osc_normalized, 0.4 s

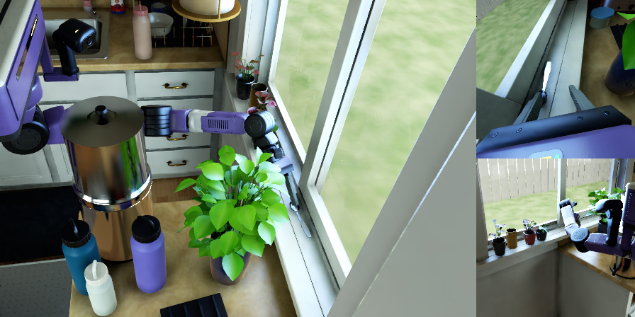R 1040 -228 25, 25 -63 -74, -92 -39 1, 64. Camera 659 -981 982, 20 70 -69, 98 -19 9

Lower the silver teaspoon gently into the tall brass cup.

[-0.031, 0.031, 0.020, 0.014, -0.027, 0.008, -0.16]
